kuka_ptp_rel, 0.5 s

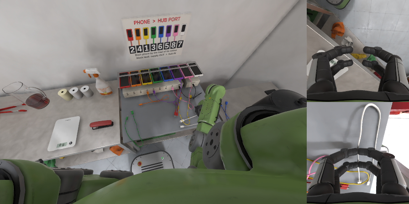R joints 38 -34 85 48 129 129 -88, 345 -423 28, -10 0 -99, -99 -5 10, 0, tips 19 -5 132, 18 6 132, -18 5 132, -18 -6 131. L joints 75 -32 89 54 124 143 4, 175 555 104, 0 0 -100, -71 71 0, 21, tips 18 18 131, 18 -18 130, -18 -19 130, -18 19 131. Torso joints 701. Base. Camera 98 -13 733, 52 -11 -85, -20 -98 0

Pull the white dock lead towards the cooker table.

R: PTP_REL {A1 5.94, A2 12.65, A3 -5.21, A4 -6.47, A5 5.26, A6 -4.10, A7 -8.23}
L: GRIP(20.4)
